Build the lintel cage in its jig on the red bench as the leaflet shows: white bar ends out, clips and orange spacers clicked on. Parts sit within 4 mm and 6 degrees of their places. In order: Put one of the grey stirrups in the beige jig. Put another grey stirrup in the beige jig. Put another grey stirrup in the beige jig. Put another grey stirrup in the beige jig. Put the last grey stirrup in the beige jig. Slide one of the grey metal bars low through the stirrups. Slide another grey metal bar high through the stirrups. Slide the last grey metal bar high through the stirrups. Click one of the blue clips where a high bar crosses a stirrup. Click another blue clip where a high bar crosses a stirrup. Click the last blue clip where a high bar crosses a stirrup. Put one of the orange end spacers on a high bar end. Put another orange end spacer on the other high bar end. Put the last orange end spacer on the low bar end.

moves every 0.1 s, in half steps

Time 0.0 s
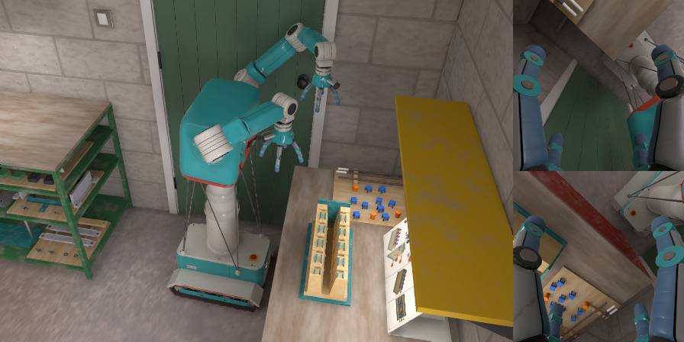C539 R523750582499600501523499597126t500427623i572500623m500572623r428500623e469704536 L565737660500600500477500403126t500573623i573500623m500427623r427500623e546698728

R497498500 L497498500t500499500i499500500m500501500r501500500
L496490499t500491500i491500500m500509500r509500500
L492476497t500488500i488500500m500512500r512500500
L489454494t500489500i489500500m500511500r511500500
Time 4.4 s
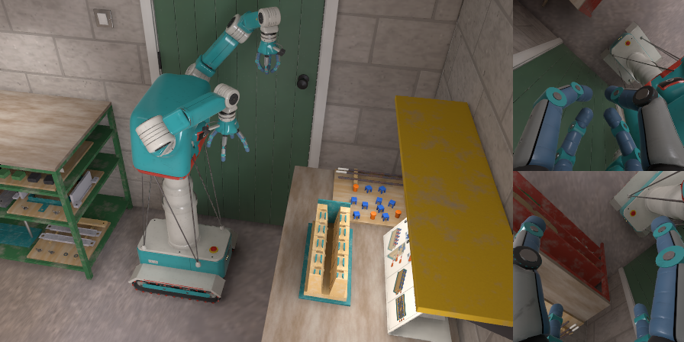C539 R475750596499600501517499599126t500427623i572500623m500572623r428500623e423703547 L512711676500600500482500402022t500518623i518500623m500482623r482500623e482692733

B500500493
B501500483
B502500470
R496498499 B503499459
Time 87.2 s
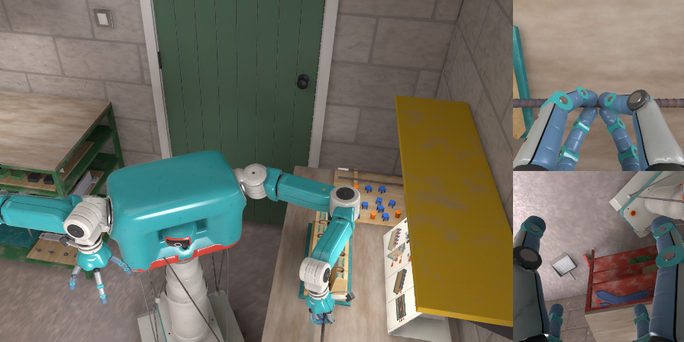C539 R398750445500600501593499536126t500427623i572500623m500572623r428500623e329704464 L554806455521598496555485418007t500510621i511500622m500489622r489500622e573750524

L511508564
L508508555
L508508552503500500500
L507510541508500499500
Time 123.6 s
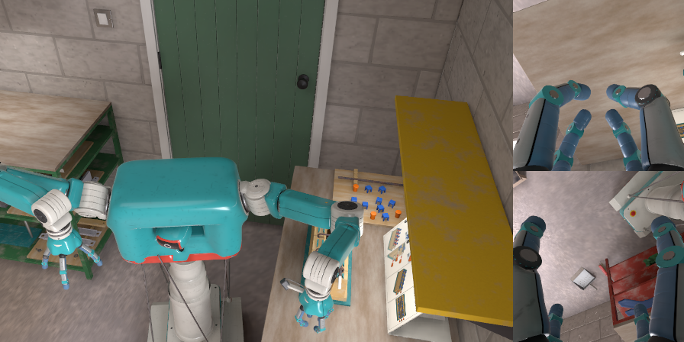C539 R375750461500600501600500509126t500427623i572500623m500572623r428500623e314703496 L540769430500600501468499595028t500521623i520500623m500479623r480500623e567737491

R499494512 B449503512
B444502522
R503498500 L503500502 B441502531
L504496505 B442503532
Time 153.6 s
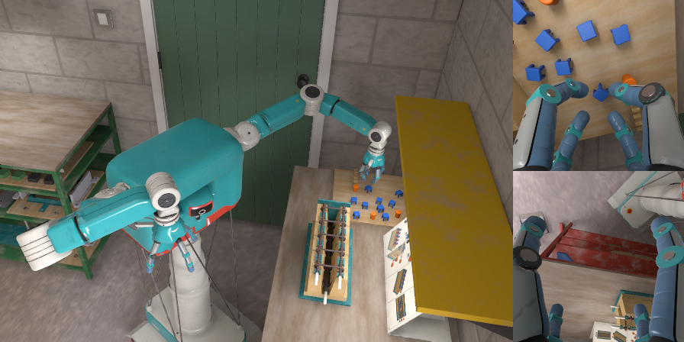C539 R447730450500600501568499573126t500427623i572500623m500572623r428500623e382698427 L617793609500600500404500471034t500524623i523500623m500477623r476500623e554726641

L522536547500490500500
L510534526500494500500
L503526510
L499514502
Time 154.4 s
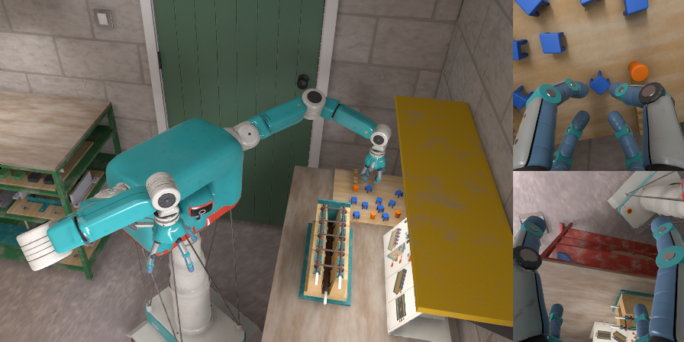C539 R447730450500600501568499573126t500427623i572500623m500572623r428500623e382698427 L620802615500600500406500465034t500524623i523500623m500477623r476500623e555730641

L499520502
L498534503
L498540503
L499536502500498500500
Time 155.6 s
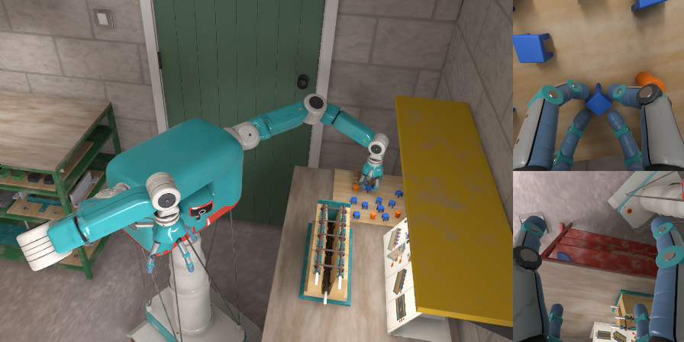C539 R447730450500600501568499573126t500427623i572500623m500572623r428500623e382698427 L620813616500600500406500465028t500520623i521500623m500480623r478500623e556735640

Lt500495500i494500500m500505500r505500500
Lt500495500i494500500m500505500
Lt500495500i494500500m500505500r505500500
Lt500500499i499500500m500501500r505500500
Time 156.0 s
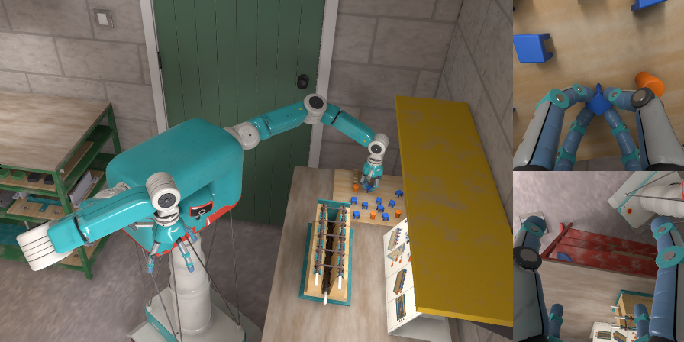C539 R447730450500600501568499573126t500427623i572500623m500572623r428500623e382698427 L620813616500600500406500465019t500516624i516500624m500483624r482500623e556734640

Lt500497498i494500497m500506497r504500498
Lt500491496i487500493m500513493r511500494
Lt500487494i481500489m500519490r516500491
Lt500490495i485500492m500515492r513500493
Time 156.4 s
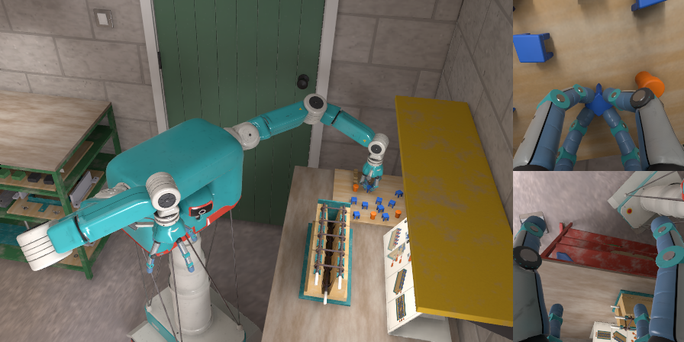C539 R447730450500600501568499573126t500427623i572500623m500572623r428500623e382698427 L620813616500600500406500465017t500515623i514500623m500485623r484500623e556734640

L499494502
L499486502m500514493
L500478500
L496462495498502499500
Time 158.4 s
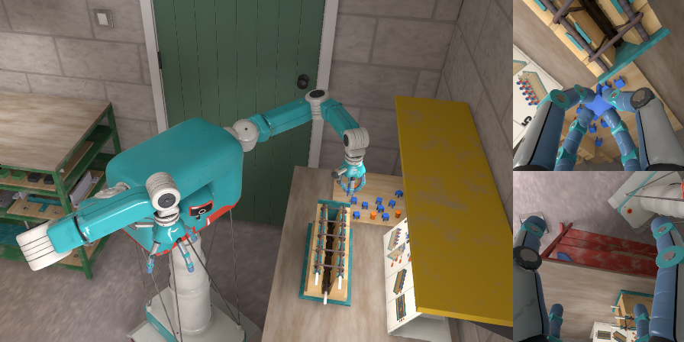C539 R447730450500600501568499573126t500427623i572500623m500572623r428500623e382698427 L584770559504600498401504514017t500515623i514500623m500485623r484500622e561725629

L484534475504510508500
L490520490
hold
L499500502500500500500
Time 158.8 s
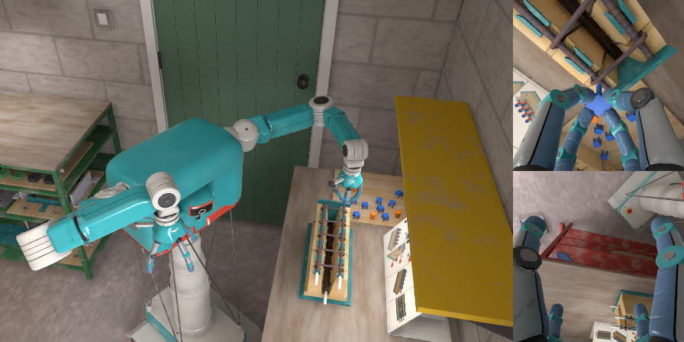C539 R447730450500600501568499573126t500427623i572500623m500572623r428500623e382698427 L582776555500600500402500518017t500515623i514500623m500485623r484500622e563728625

hold
hold
hold
L496506499
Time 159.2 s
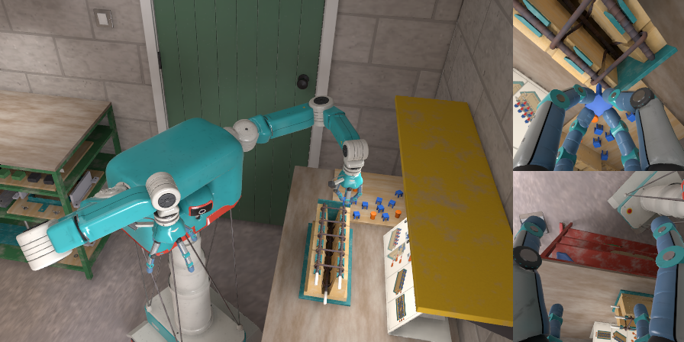C539 R447730450500600501568499573126t500427623i572500623m500572623r428500623e382698427 L582776556500600500402500518017t500515623i514500623m500485623r484500622e563728625

L494516495
L492526494
L494530495
L497526498
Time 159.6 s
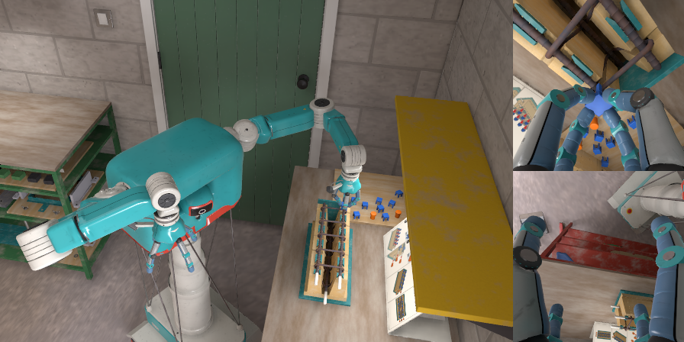C539 R447730450500600501568499573126t500427623i572500623m500572623r428500623e382698427 L581781554500600500402500518017t500515623i514500623m500485623r484500622e563730625

L498520499
L499510502
L499500502t500493497i489501495m500511495r510501496
Lt500498499i496500499m500504499r503500499
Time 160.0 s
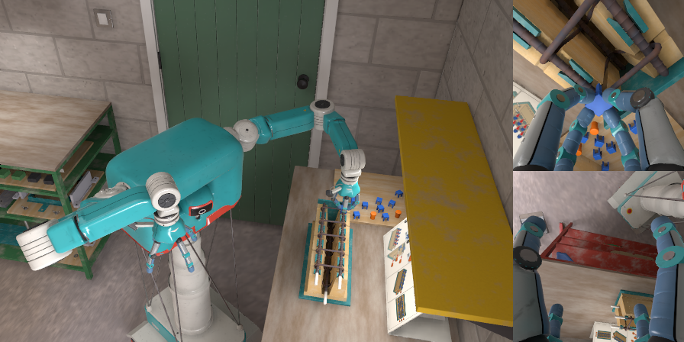C539 R447730450500600501568499573126t500427623i572500623m500572623r428500623e382698427 L581785554500600500402500518017t500515623i514500623m500485623r484500623e563731625

Lt500501500i501500500m500499500r499500500
Lt500502500i502500500m500498500r498500500
Lt500503499i503500499m500497499r497500499
Lt500504500i504500500m500496500r496500500
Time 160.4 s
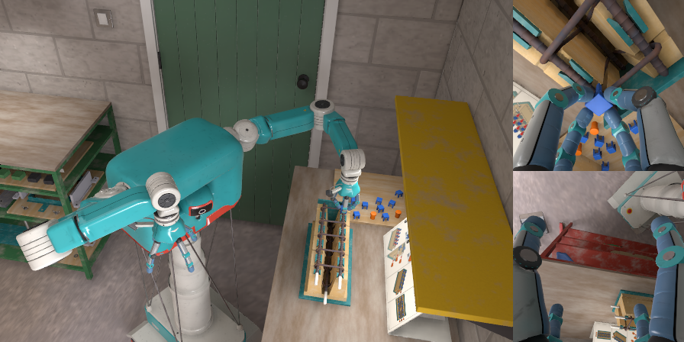C539 R447730450500600501568499573126t500427623i572500623m500572623r428500623e382698427 L581784554500600500402500518022t500518623i517500623m500482623r482500623e563731625

Lt500506500i507500500m500494500r494500500
Lr496500501
hold
hold
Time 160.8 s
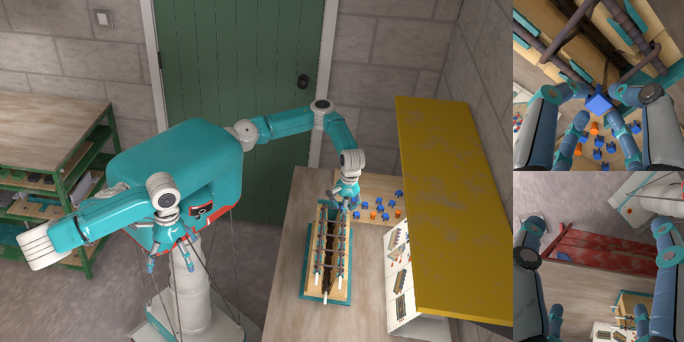C539 R447730450500600501568499573126t500427623i572500623m500572623r428500623e382698427 L581784554500600500402500518033t500523623i523500623m500477623r477500623e563731625

hold
hold
hold
L499494502t500496501i495500500m500505500r505500500
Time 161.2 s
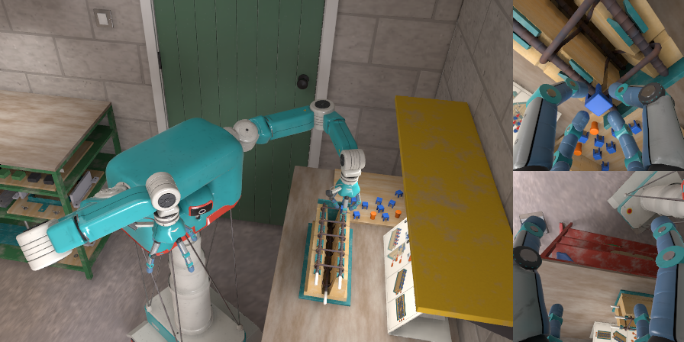C539 R447730450500600501568499573126t500427623i572500623m500572623r428500623e382698427 L581784554500600500402500518034t500523623i524500624m500476623r476500623e563731625

Li494500500r506500500
Lt500495500i494500500m500506500r506500500
Lt500494500i494500500m500506500r506500500
L500498500t500494500i494500500m500506500r506500500
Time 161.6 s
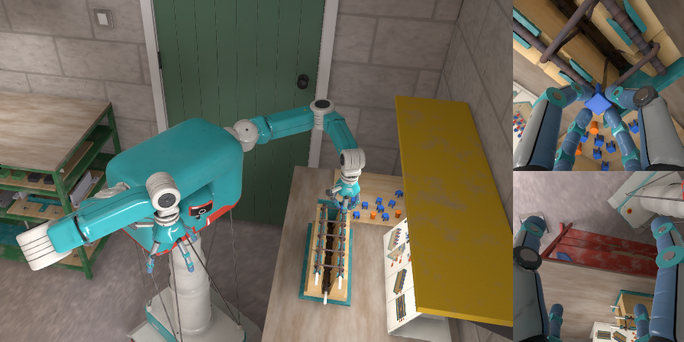C539 R447730450500600501568499573126t500427623i572500623m500572623r428500623e382698427 L581784554500600500402500518022t500518623i518500624m500482624r483500624e563731625

Lt500494500i494500500m500506500r506500500
Lt500497498i495500497m500505497r505500497
Lt500493496i489500494m500511494r511500494
Lt500489493i483500490m500517490r517500490
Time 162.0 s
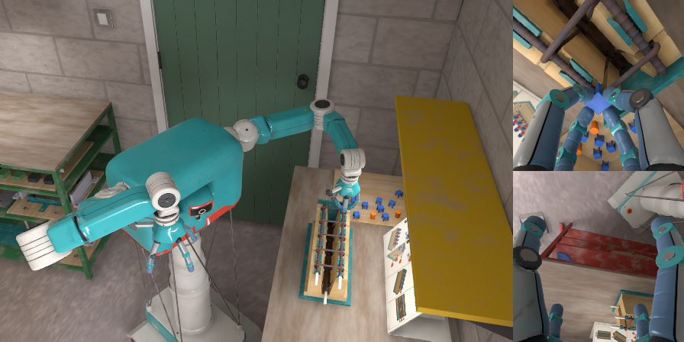C539 R447730450500600501568499573126t500427623i572500623m500572623r428500623e382698427 L581784554500600500402500518018t500516624i516500624m500484624r484500624e563731625

Lt500488493i482500490r517500490
L499498502t500489494m500517491r517500491
L499504502i483500491
L499510502
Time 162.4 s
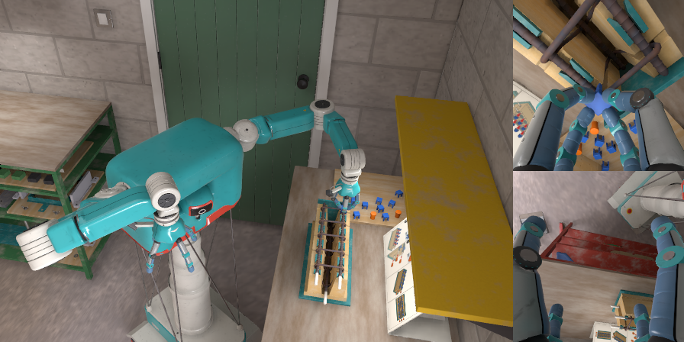C539 R447730450500600501568499573126t500427623i572500623m500572623r428500623e382698427 L581784554500600500402500518017t500515623i515500623m500485623r485500623e563731625

L499518502
L499522502
L499522502
hold
hold
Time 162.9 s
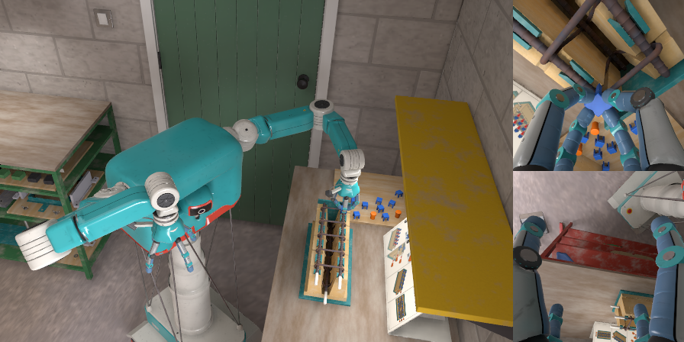C539 R446730450500600501568499573126t500427623i572500623m500572623r428500623e382698427 L581785554501600499402501518016t500514622i515500623m500485623r485500623e563732625

L500512503
L500500503
L500492503
L499488504
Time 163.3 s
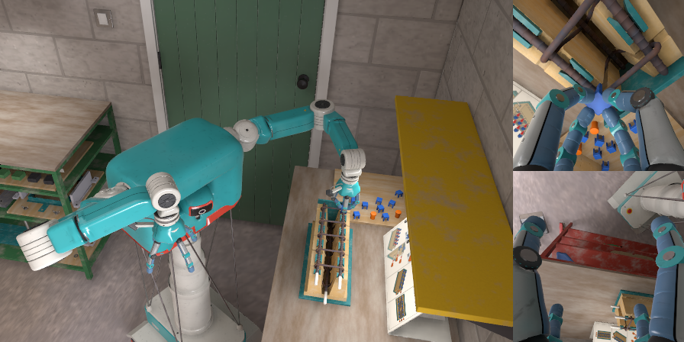C539 R447730450500600501568499573126t500427623i572500623m500572623r428500623e382698427 L581784554500600500402500518016t500515622i513500622m500485623r486500623e563731625

L498490503
L499494502
Li486500492
hold
L499496502
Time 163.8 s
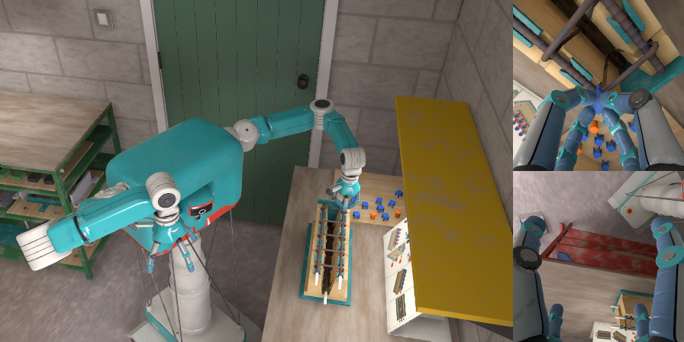C539 R447730450500600501568499573126t500427623i572500623m500572623r428500623e382698427 L581783554500600500402500518012t500511621i512500622m500486623r486500623e563731625

L499494502
L499492502
hold
hold
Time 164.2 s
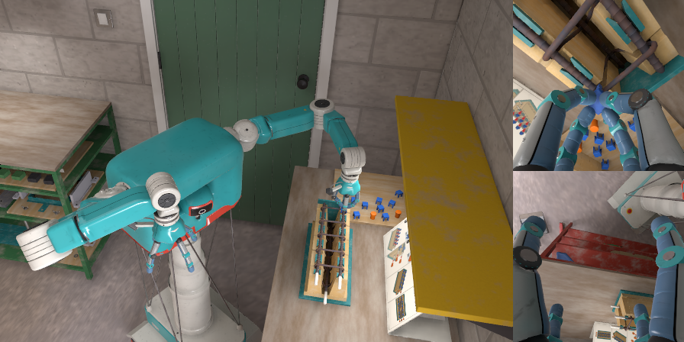C539 R447730450500600501568499573126t500427623i572500623m500572623r428500623e382698427 L581782554500600500402500518012t500511621i513500622m500486623r486500623e563731625

hold
L499482502502498501500
L498468503502494501500
L491460505500484500500
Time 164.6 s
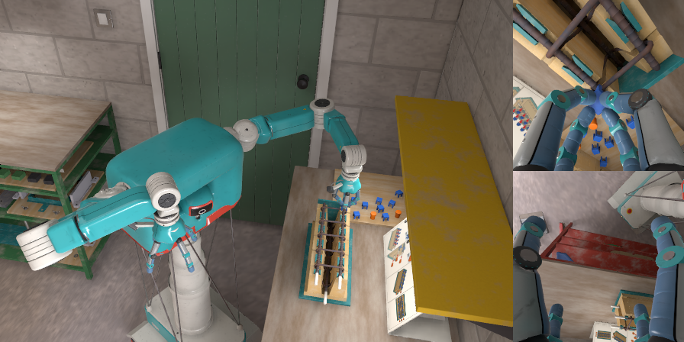C539 R447730450500600501568499573126t500427623i572500623m500572623r428500623e382698427 L581779554500600500401500516012t500511621i513500622m500486623r486500623e563730625

L487460507498472499500
L484466508500466500500
L483476509500462500500
L481482508500462500500
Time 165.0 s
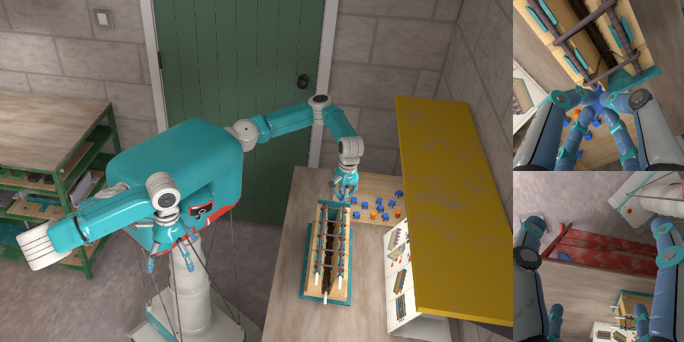C539 R447730450500600501568499573126t500427623i572500623m500572623r428500623e382698427 L578773556500600500400500491012t500511621i513500622m500486623r486500623e562726627

L482482507500462500500
L484482508500462500500
L484484508500462500500
L484488505500464500500e495488506
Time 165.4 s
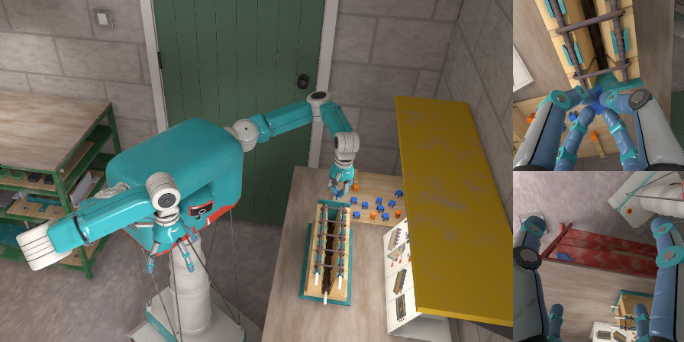C539 R447730450500600501568499573126t500427623i572500623m500572623r428500623e382698427 L574769558500600500407500462012t500511621i513500622m500486623r486500623e561724629

L485492503500464500500e495488506
L485496503500462500500
L485500503500462500500
L487502500500462500500
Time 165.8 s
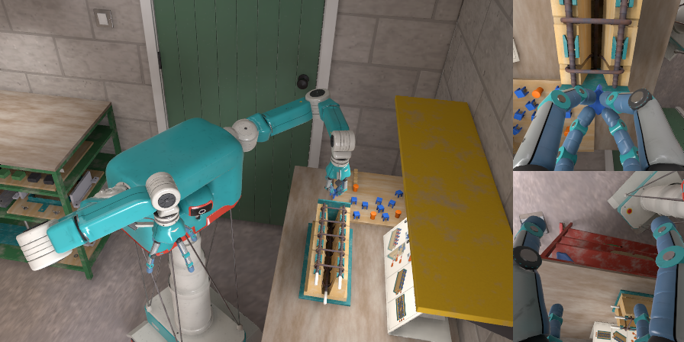C539 R447730450500600501568499573126t500427623i572500623m500572623r428500623e382698427 L571769558500600500422500438012t500511621i513500622m500486623r486500623e560722630

L487504497500462500500
L487506497500462500500
L486508499500462500500
L484510501500462500500
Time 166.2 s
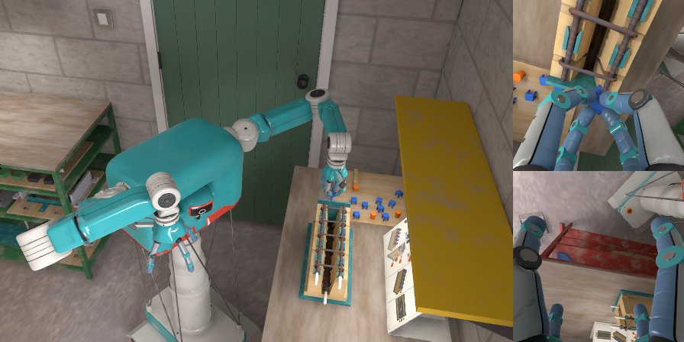C539 R447730450500600501568499573126t500427623i572500623m500572623r428500623e382698427 L568771558500600500443500418012t500511621i513500622m500486623r486500623e560723630

L484512501500462500500
L486512499500462500500
L486514499500464500500
L486514499500468500500
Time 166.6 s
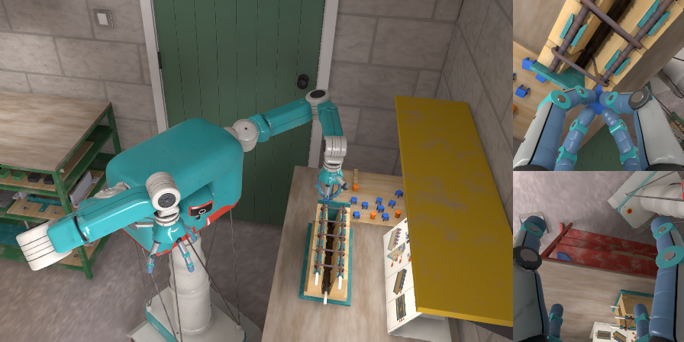C539 R447730450500600501568499573126t500427623i572500623m500572623r428500623e382698427 L565774557500600500469500405012t500511621i513500622m500486623r486500623e560724630

L487512500500472500500
L492506501500484500500
hold
hold
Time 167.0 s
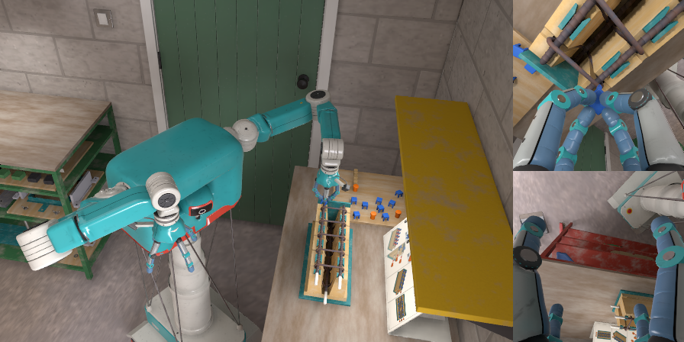C539 R447730450500600501568499573126t500427623i572500623m500572623r428500623e382698427 L563776557500600500482500402012t500511621i513500622m500486623r486500623e560724630

L499504502493500492500
L500510503488498483500
L499518504486498479500
L499526504486500482500
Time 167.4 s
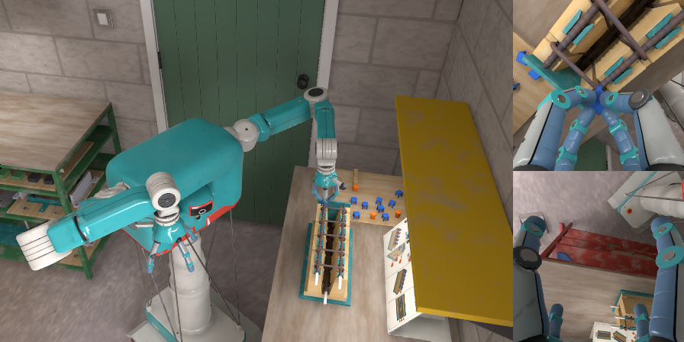C539 R447730450500600501568499573126t500427623i572500623m500572623r428500623e382698427 L564779557510599493483495402012t500511621i513500622m500486623r486500623e558723634

L499530502490500490500
L500528500
L499522502
L499518502
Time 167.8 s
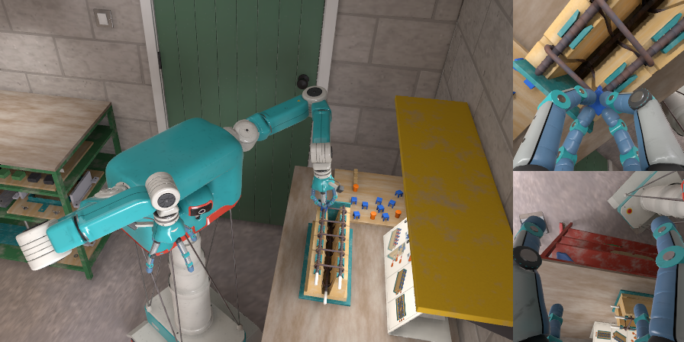C539 R446730450500600501568499573126t500427623i572500623m500572623r428500623e382698427 L563784557515598488482491402012t500511621i513500622m500486623r486500623e557724636

hold
hold
L503516502
hold
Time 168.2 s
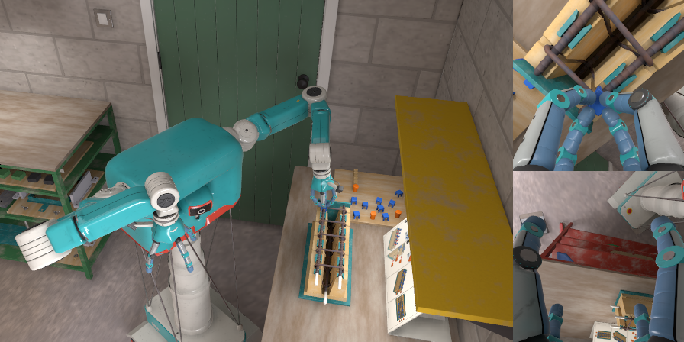C539 R446730450500600501568499573126t500427623i572500623m500572623r428500623e382698427 L563784557515598488482491402012t500511621i513500622m500486622r486500623e557724636

L503514502t500491495i483500490m500518489r519500489
L503506502t500485490i474500482m500527481r528500481
L503498502t500484489i473500480m500528479r529500479
L502490504t500483489i472500480m500528480
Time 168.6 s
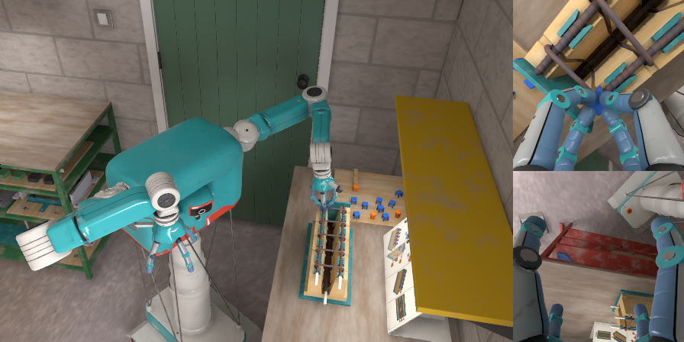C539 R446730450500600501568499573126t500427623i572500623m500572623r428500623e382698427 L563784557515598488482491402011t500511621i513500622m500487622r486500622e557724636

L502486504
L500486503
hold
hold
